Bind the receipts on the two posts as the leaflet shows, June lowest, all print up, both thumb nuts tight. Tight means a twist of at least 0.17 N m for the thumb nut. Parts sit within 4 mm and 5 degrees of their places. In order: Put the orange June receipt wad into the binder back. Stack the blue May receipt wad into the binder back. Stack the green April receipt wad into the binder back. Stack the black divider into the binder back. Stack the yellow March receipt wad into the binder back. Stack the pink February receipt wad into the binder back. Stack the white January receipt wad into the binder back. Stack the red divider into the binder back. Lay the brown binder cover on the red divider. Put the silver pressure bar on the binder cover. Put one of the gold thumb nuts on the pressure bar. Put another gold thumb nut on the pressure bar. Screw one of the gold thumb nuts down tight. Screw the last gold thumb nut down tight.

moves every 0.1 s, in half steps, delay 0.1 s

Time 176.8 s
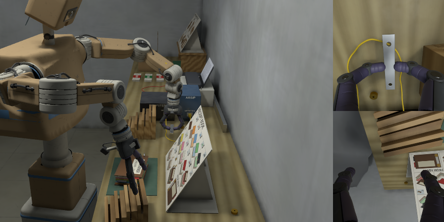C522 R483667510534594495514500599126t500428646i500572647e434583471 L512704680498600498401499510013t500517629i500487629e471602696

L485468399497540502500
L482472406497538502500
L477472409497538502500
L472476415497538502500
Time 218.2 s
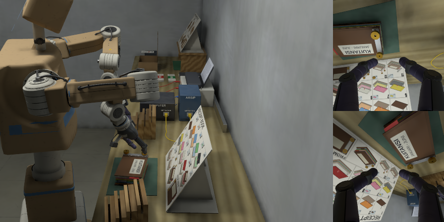C522 R479675572537585538428501569040t500471646i500528646e483590510 L466675620534594495515500599040t500528646i500472647e442586671

B502499477
hold
hold
hold
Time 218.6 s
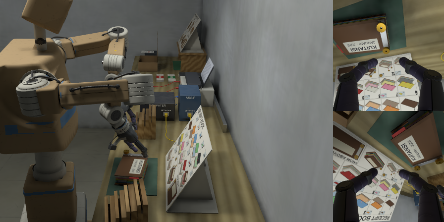C522 R479675568539585536431501572040t500471646i500528646e481590506 L468675617534594494519500598040t500528646i500472647e447586668

hold
hold
hold
R481496511503500498500t500502500i500499500 L501500497498492501500i500501500
R463502520507500493500t500505499i500494499 L503502498498484504500t500496500i500506499
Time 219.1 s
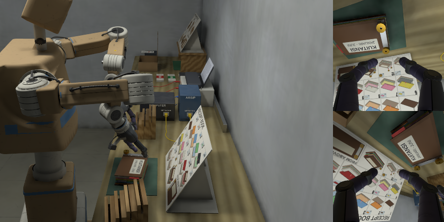C522 R479675568539585536431501572040t500471646i500528646e482590506 L468675617534594494519500598040t500528646i500472647e447586669

R450530526509498492500t500504500i500497500 L506506498496474505500t500497500i500504500
R450560526509498492500t500504499i500494499 L509508499494468506500t500497500i500505499e506494484
R454578521509500492500t500500501i500501500 L512508497494464509500t500501500i500499500e507488481
R461582514509500492500t500499500i500500501 L512508497494464509500t500500501i500500501e506492484
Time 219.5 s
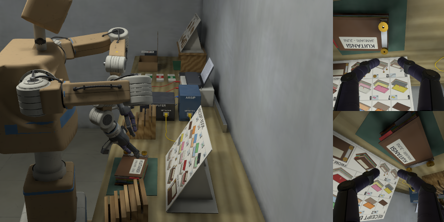C522 R471681574542581541430500571032t500475646i500524646e480597519 L470676617531595497502503600033t500525646i500476646e448586666

R470568509506498494500t500499500 L511508495494464509500e507506488
R478550503504498495500 L511508495494464509500t500499500e507512488
R486524500 L511508495493464507500
L509508496494464506500
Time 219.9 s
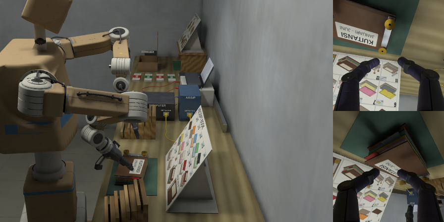C522 R465696576546577545430500571033t500475646i500524647e476612524 L473679617525597500475507597033t500525647i500475647e449586663

L509508496496464508500i500500499
L509508496496462508500
L509508496494462506500
L509508496494464506500
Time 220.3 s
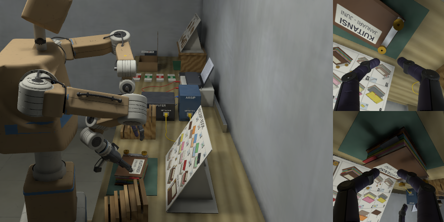C522 R465697576546576545430500571033t500475646i500524647e476613524 L475681616519598502450508586032t500525646i500476647e451589660

L508508494496464508500
L508506494496464508500
L508506494494464506500
L507506496494462506500e502508489
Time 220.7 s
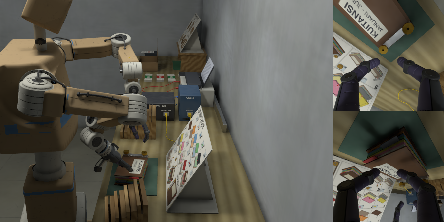C522 R465697576546577545430500571033t500475646i500524647e476613524 L477683615513599503428507569033t500525646i500476646e452592658

L507506496496462508500e503502483
L507506493497464507500e507496481
L507504493496464505500e503502483
L506504494496464505500e505508489
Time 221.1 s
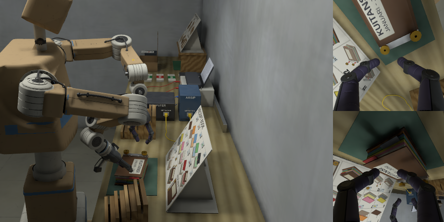C522 R465697576546577545429500571033t500475646i500524647e476614524 L479685614507600502412505547033t500525646i500476646e453592655

L506506494496464508500e504514488
L506510494497466507500
L502522496498476504500
L501532497498486501500
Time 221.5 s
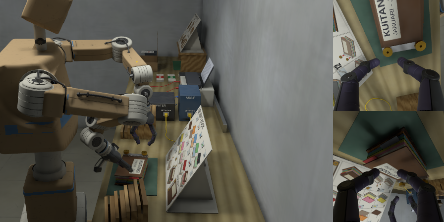C522 R465697576546576545430500571033t500475646i500524647e476613524 L481687613501600501403501523033t500525646i500476646e453595652

L499524498
hold
hold
hold
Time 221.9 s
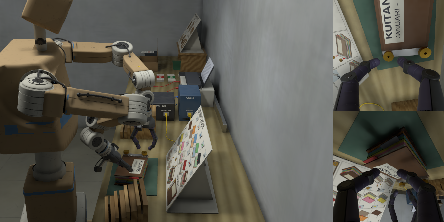C522 R465697576546576545429500571033t500475646i500524647e476613524 L481692613500600500401500516033t500525646i500476646e453599651

L498498501
hold
R494496499 L497498499
hold
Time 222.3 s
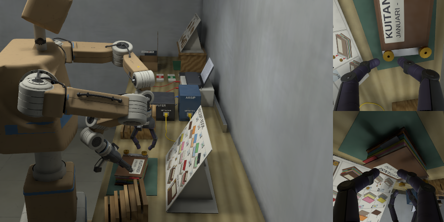C522 R465697576546576545430500571033t500475646i500524647e476613524 L481692613500600500401500516033t500525646i500476646e453599652

hold
hold
R501508504 L497498499500492500500
R504518509 L497500499500484500500
R507516510 L499504498500476500500
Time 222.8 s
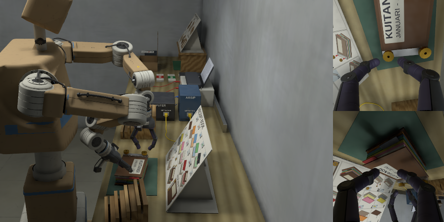C522 R465698577546577545430500571033t500475646i500524647e476613524 L481692613500600500401500515033t500525646i500476646e453599652

R506510508501500502500 L499506498500468500500
R504508507 L497506499500464500500
R503506505e502498492 L497506499500464500500
R501506502i500501500 L497506499500472500500
